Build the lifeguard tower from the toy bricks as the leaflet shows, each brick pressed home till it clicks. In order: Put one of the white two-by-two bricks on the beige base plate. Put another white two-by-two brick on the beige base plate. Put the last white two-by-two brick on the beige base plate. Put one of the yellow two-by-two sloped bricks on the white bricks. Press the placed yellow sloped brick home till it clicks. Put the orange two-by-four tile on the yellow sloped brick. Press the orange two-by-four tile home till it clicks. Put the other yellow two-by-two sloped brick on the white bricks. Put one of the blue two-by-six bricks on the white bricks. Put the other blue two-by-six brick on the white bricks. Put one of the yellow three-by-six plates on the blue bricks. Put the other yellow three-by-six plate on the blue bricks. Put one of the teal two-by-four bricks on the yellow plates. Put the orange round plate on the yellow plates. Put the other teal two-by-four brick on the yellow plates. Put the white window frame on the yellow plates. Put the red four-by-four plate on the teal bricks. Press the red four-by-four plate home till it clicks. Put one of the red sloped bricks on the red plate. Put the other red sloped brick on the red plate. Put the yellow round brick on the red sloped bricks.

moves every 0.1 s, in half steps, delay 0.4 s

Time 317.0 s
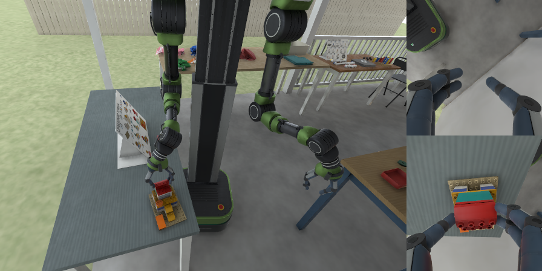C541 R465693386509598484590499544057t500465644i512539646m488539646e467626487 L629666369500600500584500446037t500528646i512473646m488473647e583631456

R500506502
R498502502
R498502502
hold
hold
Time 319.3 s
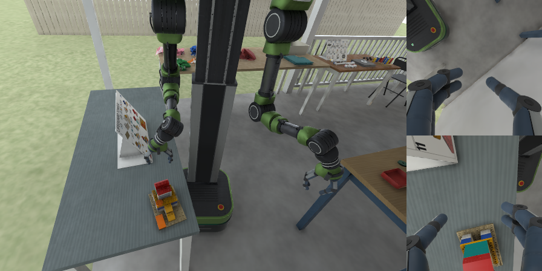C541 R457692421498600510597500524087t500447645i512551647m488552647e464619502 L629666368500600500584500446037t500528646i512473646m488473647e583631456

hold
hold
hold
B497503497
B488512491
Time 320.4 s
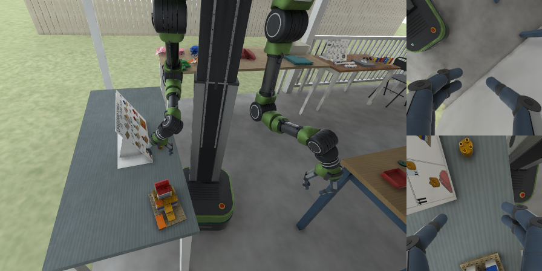C541 R457695439497598520599500516087t500447645i512551647m488552647e469616514 L630666369500600500583500444037t500528646i512473646m488473647e586631459

R491506498 B465485459
B454482447
B450482444
B454484450
B467489463
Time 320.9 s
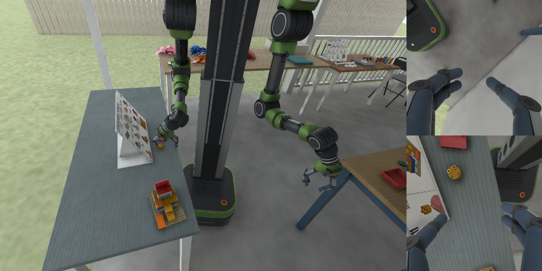C541 R460695452498598520600500510087t500447645i512551647m488552647e476616527 L628667373500600500579501439037t500528646i512473646m488473647e589631465

B484494480
hold
hold
hold
hold
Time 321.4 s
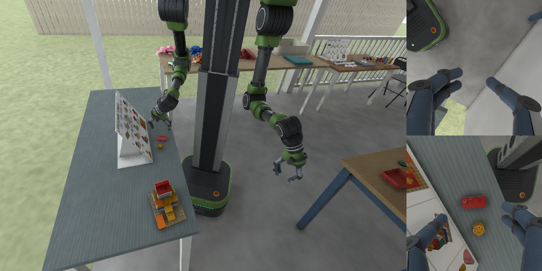C541 R447695492502598519600500492087t500447645i512551647m488552647e477616560 L599665384500600499567499426037t500528646i512473646m488473647e577631479

hold
hold
hold
hold
R502536498
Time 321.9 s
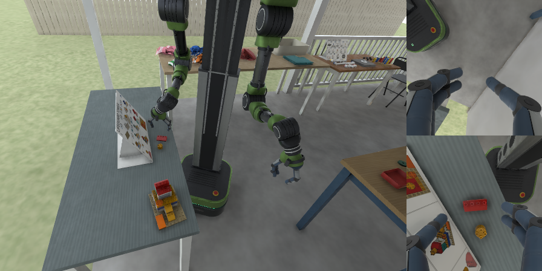C541 R447695492502598519600500491087t500447645i512551647m488552647e477616561 L598667382500600500566500425037t500528646i512473646m488473647e577631479

R503570495500498500500
R503594495
R503594497
R502568498
hold
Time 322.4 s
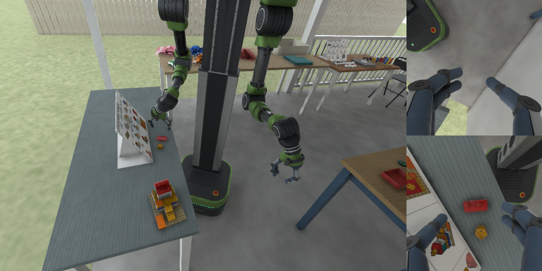C541 R447695492502598519600500491087t500447645i512551647m488552647e477616561 L598666383500600500566500425037t500528646i512473646m488473647e577631479

hold
hold
hold
hold
R500516502t500505500i500496500m500496500
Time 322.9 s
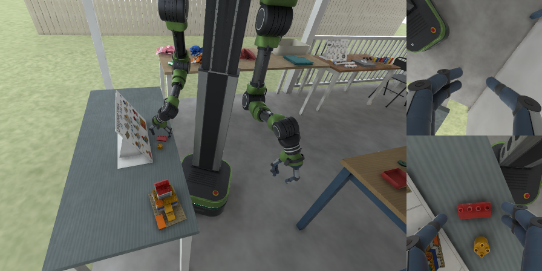C541 R447710491501598520600500492087t500447645i512551647m488552647e475619556 L598666383500600500566500425037t500528646i512473646m488473647e577631479

R499528504498502500500
R498536502t500505500i500496500m500496500
R498534502t500505500i500496500m500495500
R500528502t500505500i500496500
R500520500t500505500i500496500m500495500
Rt500505500i500495500m500495500
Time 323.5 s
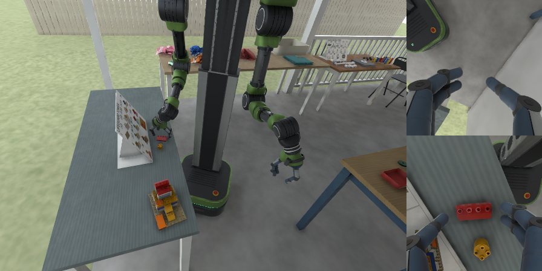C541 R447712492501598519600500492081t500451645i512548647m488549647e475619556 L598666383500600500566500425037t500528646i512473646m488473647e577631479

Rt500505500i500495500m500495500
Rt500505500i500495500m500495500
Rt500505500i500495500m500495500
Rt500501500i500495500
Ri500500499m500495500
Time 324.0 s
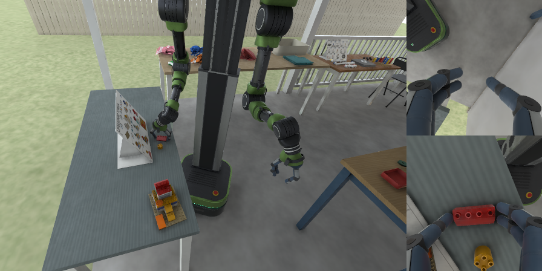C541 R447717492502598519600500491069t500458645i512543647m488544647e475620554 L598666383500600500566500425037t500528646i512473646m488473647e577631479

Rt500499500m500495500
R500500500m500495500
R506480488t500505499i500495500m500497500
R514456470t500516497i500488499m500490499
R526434433500496500500t500525494i500481497m500483497
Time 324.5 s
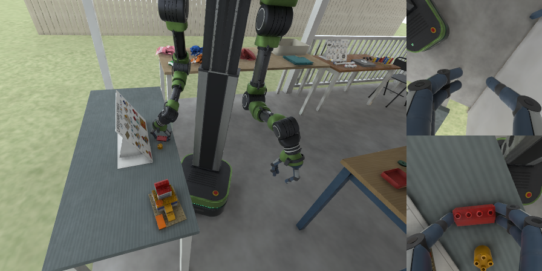C541 R447717492502598518600500491063t500461646i512540647m488542646e475620554 L598666383500600500566500425037t500528646i512473646m488473647e577631479

R539426399500494500500t500525494i500479497m500481497
R546428369500488500500t500525494i500477496m500479497
R551434351502486500500
R546440340502482500500
R539446336502480498500
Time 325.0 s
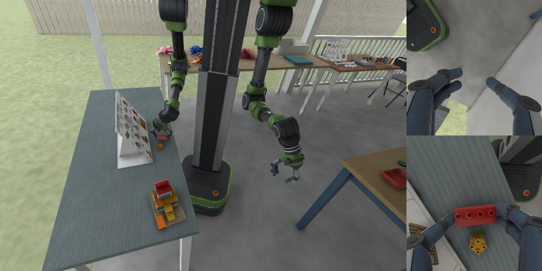C541 R450710486501598518600500492058t500464645i512539646m488539646e472621554 L598666383500600500566500425037t500528646i512473646m488473647e577631479

R530452333500476498500
R524456331500474498500
R517460328500474500500
R513462327500474500500
R511462328498472500500
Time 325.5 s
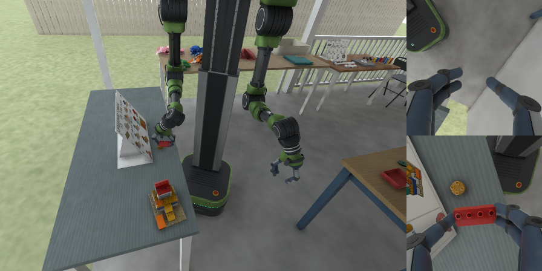C541 R458698457499598519600500503058t500464645i512538646m488539647e466628534 L598666383500600500566500425037t500528646i512473646m488473647e577631479

R511464328498470500500
R515464329498470500500
R519464328498470500500
R529464329498470500500
R536468338498472500500
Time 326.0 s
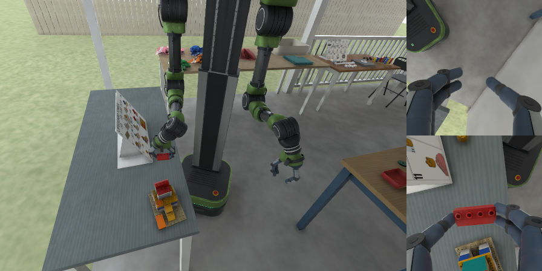C541 R461690423496598519598500521058t500464645i512538646m488539647e469631504 L598666383500600500566500425037t500528646i512473646m488473647e577631479

R539486364498478498500
R536506398
R525514439
hold
hold
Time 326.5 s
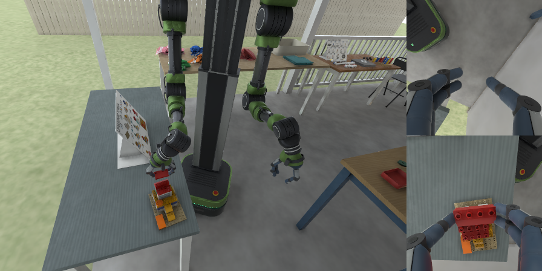C541 R465683390492598518592500539058t500464645i512538646m488539647e473624475 L598666383500600500566500425037t500528646i512473646m488473647e577631479

hold
hold
hold
R498510500
R496518501500502500500
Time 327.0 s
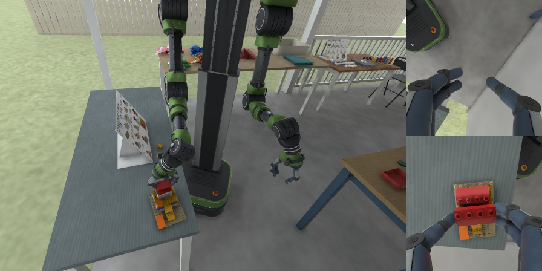C541 R469685379492598517590500543058t500464645i512538646m488539647e476617462 L598667383500600500566500425037t500528646i512473646m488473647e577631479

R496524501500504500500
R497526503
R498524502
R499524504
R499520504
R499516504
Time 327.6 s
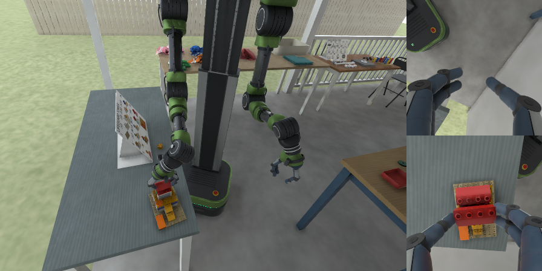C541 R469687379492598517591500542058t500464645i512538646m488539647e476616461 L598667383500600500566500425037t500528646i512473646m488473647e577631479

R498512502
R498510502
R500508502
R500508502
R500510502
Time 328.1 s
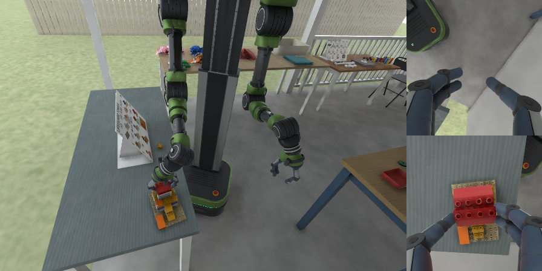C541 R468691379493598517591500541058t500464645i512538646m488539647e476616460 L598667383500600500566500425037t500528646i512473646m488473647e577631479

R500514502
R498522502
R499530504
R499534504
R499536504
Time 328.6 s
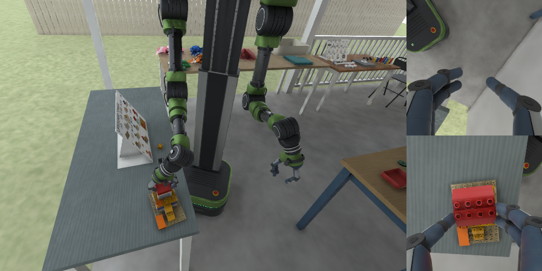C541 R468692379492598517591500542058t500464645i512538646m488539646e476615460 L598666383500600500566500425037t500528646i512473646m488473647e577631479

hold
hold
R499522504
R499514504
R499506504
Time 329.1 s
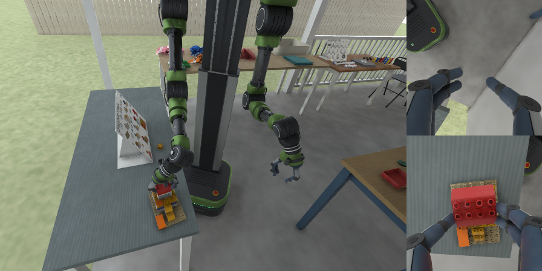C541 R468694379492598517591500542057t500464645i512538646m488539646e476614459 L598666383500600500566500425037t500528646i512473646m488473647e577631479

R501502504
hold
R500502502
hold
hold
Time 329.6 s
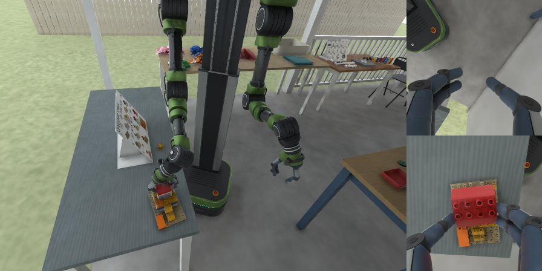C541 R468693379493598517591500542057t500464644i512538646m488539646e476615459 L598667383500600500566500425037t500528646i512473646m488473647e577631479

R500502502t500519496i500484498m500485498
R500500502t500507499i500494500m500495500
R500494502t500499500i500501500m500501500
R499486506t500498500i500502500m500502500
R494466526t500497500i500503500m500503500
R488452556498498500500t500496500i500504500m500504500
R478460603498496498500i500503500m500502500
R468478642495494497500t500496500i500501500
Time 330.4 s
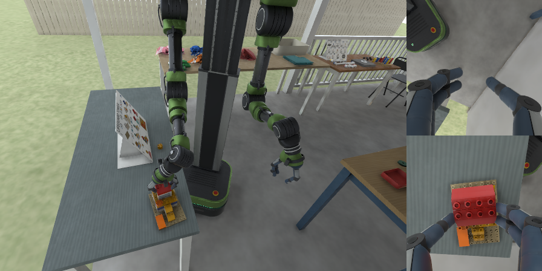C541 R468693379493598517591500542060t500463645i512540647m488540647e476615459 L598666382500600500566500425037t500528646i512473646m488473647e577631479

R462502670493492495500
R459516681491490496500t500498501
R457528684491490496500
R459532683491490496500
R459538681490488494500
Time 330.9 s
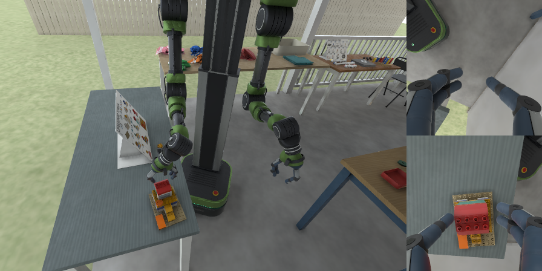C541 R466686391493599515590500543069t500458645i512543647m488543647e474624475 L598667383500600500566500425037t500528646i512473646m488473647e577631479

R461542681490488494500
R458546679490488494500
R460548677490490494500
R461556675491490496500
R463562666491492496500
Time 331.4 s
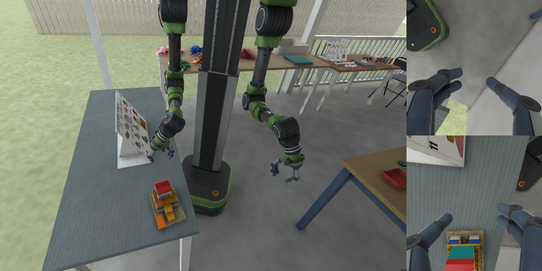C541 R458691425495600508587500549071t500456646i512543647m488543647e468631515 L598666383500600500566500425037t500528646i512473646m488473647e577631479

R471568638
R480566603
R489550562
R495532532
R499516513500498500500
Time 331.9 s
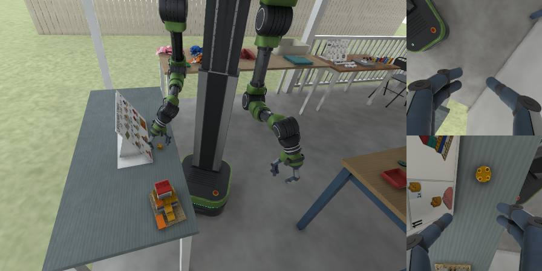C541 R450700459499600502583500555071t500456646i512543647m488543647e471622551 L598666383500600500566500425037t500528646i512473646m488473647e577631479

hold
hold
hold
R498514500t500504500i500496500m500496500
R498526498t500505500i500495500m500495500
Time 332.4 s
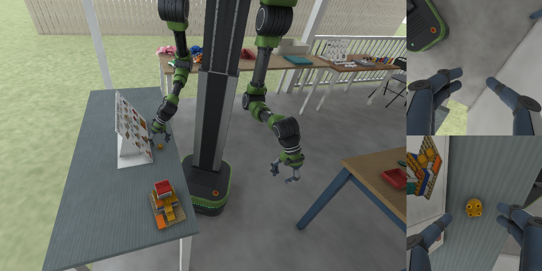C541 R448709472500600500583500556071t500456646i512543647m488543647e478617559 L598666383500600500566500425037t500528646i512473646m488473647e577631479

R498534498t500505500i500495500m500495500
R500534500t500505500i500495500m500495500
R500526502t500505500i500495500m500495500
R500520502t500505500i500495500m500495500
Rt500505500i500495500m500495500
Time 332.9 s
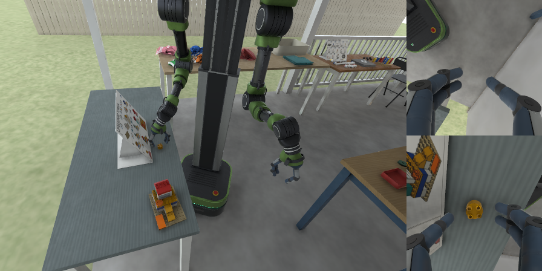C541 R448711472500600500582500557063t500460646i512540647m488540647e478618558 L598666383500600500566500425037t500528646i512473646m488473647e577631479

Rt500505500i500495500m500495500
Rt500505500i500495500m500495500
Rt500505500i500495500m500495500
Rt500506500i500495500m500495500
Rt500506500i500495500m500494500
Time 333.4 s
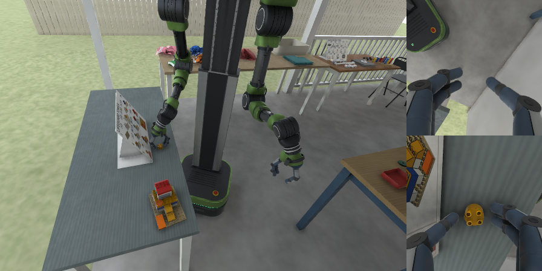C541 R448716472500600500582500557049t500467646i512533647m488533647e478619556 L598666383500600500566500425037t500528646i512473646m488473647e577631479

Rt500506500i500495500m500494500
Rt500506500i500495500m500494500
Rt500506500i500495500m500494500
Rt500506500i500495500m500494500
R500502500t500500499i500495500m500499500
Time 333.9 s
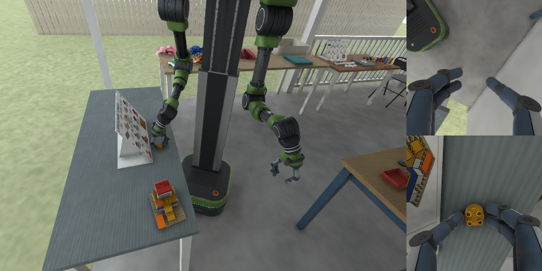C541 R448716472500600500582500557034t500475646i512526647m488525647e478619556 L598666383500600500566500425037t500528646i512473646m488473647e577631479

Rt500509496i500494498m500492497
Rt500518492i500488495m500486494
R500498500t500522491i500485494m500483494
R503476495t500517494i500488496m500487496
R507450486
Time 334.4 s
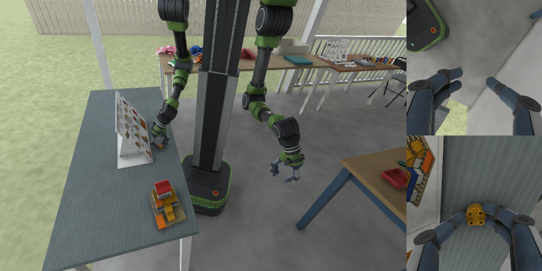C541 R448715472500600500582500557026t500479646i512521647m488522647e478619556 L598666383500600500566500425037t500528646i512473646m488473647e577631479

R519424459m500486495
R533412427
R544416394500502500500
R551430372500504500500t500518493i500486495m500484495
R550448356500506498500t500520492i500485495m500482494
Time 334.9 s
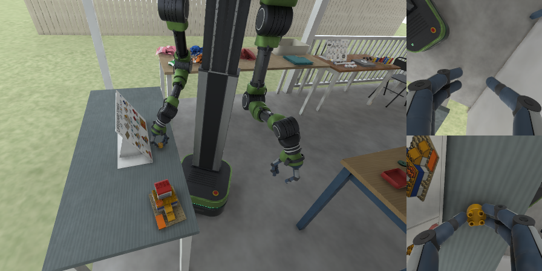C541 R448711471500600500582500557023t500481645i512520646m488521647e477618557 L598666383500600500566500425037t500528646i512473646m488473647e577631479

R543458345500508498500t500516494i500488496m500486495
R526462341500512498500
R511462338502514500500
R503458339500516500500
R505454339500514500500
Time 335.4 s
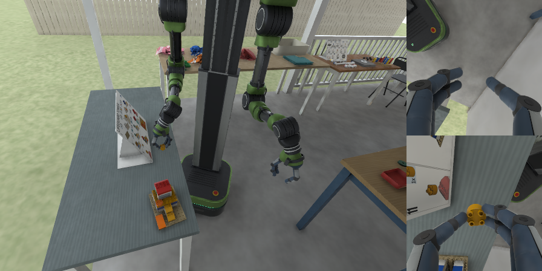C541 R456697449499600500584501555023t500481645i512520646m488521647e467624546 L598666383500600500566500425037t500528646i512473646m488473647e577631479

R514452341500512500500
R526452342500510500500
R535456345
R540462350500506500500
R539480372
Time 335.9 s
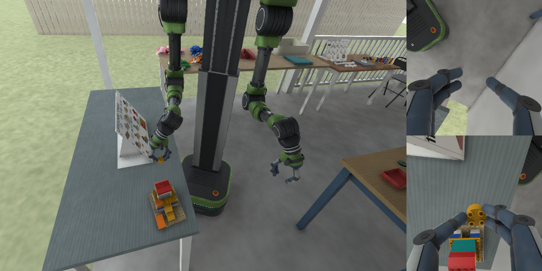C541 R459689418500600500588500547023t500481645i512520646m488521647e468631515 L598666383500600500566500425037t500528646i512473646m488473647e577631479

R533496400t500518493i500486495m500484494
R521506440t500520492i500484494m500482494
R511504469t500522490i500483493m500480492
Rt500520492i500485494m500482494
Rt500515494i500488496m500486495
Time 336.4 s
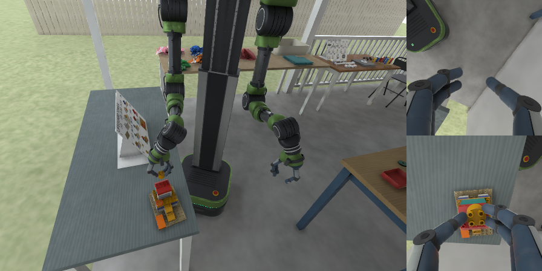C541 R465682389500600501590500543023t500481645i512520646m488521647e471627484 L598667382500600500566500425037t500528646i512473646m488473647e577631479

Rt500515495
hold
R498504502
R497510503499500496500
R494516501501500494500
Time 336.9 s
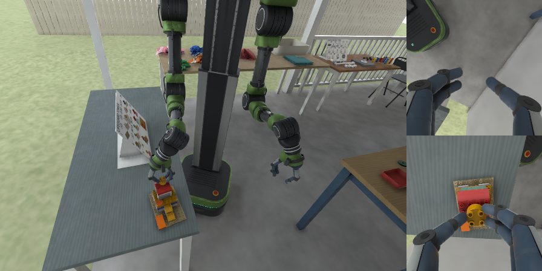C541 R467682383500600500590500543023t500481645i512520646m488521647e473624476 L598666383500600500566500425037t500528646i512473646m488473647e577631479

R494518501501500494500
R496518501
R498514500
hold
R500508502
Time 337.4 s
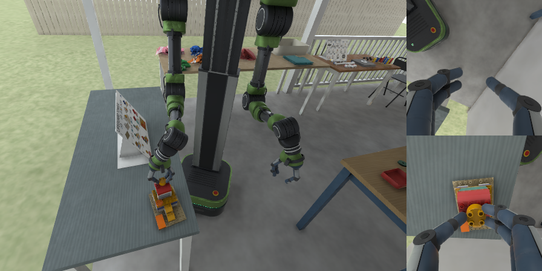C541 R467684383502600501590498543023t500481645i512520646m488521647e472624476 L598666383500600500566500425037t500528646i512473646m488473647e577631479

R500508502
R500510502
R500514502
R500518502t500518493i500486495m500484494
R500522502t500520492i500484495m500482494
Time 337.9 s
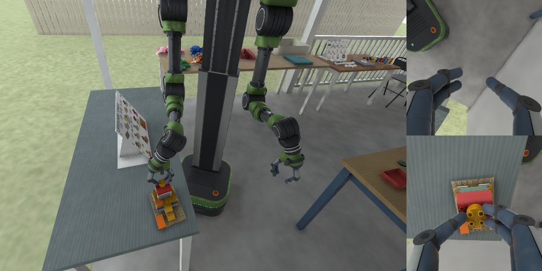C541 R466686383503600501590497543023t500481645i512520646m488521647e472624476 L598666383500600500566500425037t500528646i512473646m488473647e577631479

R498524502t500522490i500483494m500481493
R498524502
hold
R500520502t500522490
R500514502
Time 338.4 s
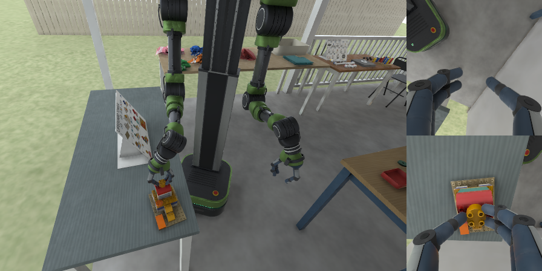C541 R466687383503600500590497543022t500481645i512520646m488521646e472624475 L598666383500600500566500425037t500528646i512473646m488473647e577631479

R500510502
R500506502
R500502502
hold
hold
hold
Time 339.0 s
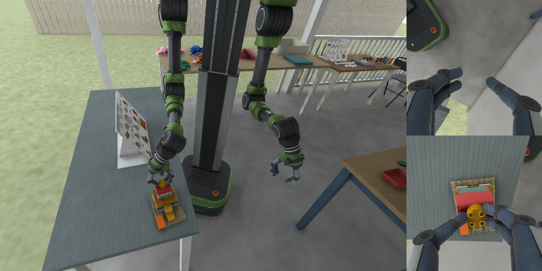C541 R466688383503600500590497543022t500482644i512520646m488521646e472624475 L598666383500600500566500425037t500528646i512473646m488473647e577631479

R500502502t500517494i500487496m500485496
R500500502t500506498i500495499m500495499
R500494502t500499500i500501500m500501500
R501486504t500498500i500502500m500502500
R504462507t500497500i500503500m500503500
R508436519t500497500i500504500m500504500
R514416546t500487500i500512500m500511500
R519410574t500484501i500513500m500513500
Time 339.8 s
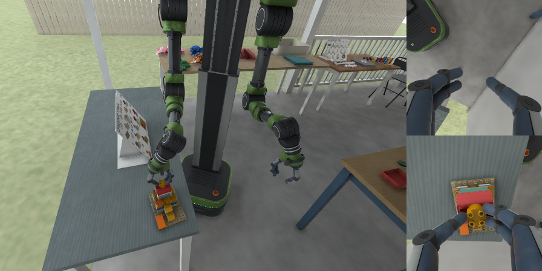C541 R466687383503600501590497543025t500480645i512521646m488522647e472624476 L598666383500600500566500425037t500528646i512473646m488473647e577631479

R506410599i500511500
R489416615
R483424625t500497500
R488434628
R495450616
